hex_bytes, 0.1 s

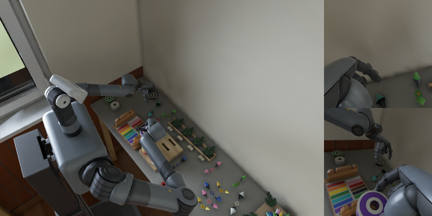R -90 1238 824, -35 93 7, 19 0 98, 35, tips 17 11 123, 26 79 125, 6 45 64, -14 43 56. L -74 1342 1152, 27 94 -23, -66 0 -75, 48, tips 17 -2 124, 28 -90 125, 6 -44 75, -13 -40 66. Camera 1479, 0 78 62, 100 1 0

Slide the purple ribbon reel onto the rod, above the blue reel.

7E480084A80D7FB805CBB800800800800800800800800800800800800800800800800800800801800800800800800800800800800800800800
